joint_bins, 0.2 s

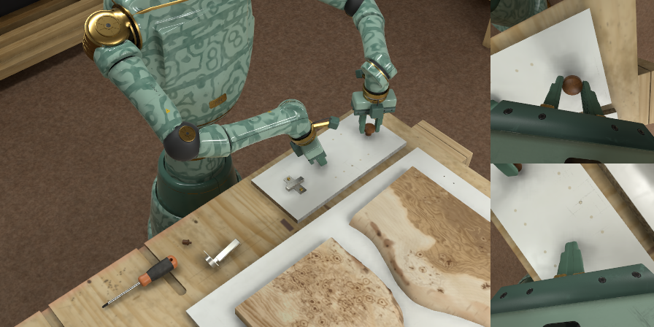R joints 68 4 -91 84 -142 69 -2, 435 124 930, 18 40 -90, 91 -41 1, 0. L joints 50 52 -58 101 -151 110 152, 441 302 944, 0 0 -100, 56 83 0, 32. Torso joints 418. Base. Camera 1263 -820 2274, -52 43 -74, 64 76 -1

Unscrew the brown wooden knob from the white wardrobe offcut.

128 128 128 128 128 128 128 0 127 128 129 129 128 127 131 106 128 128 128 128
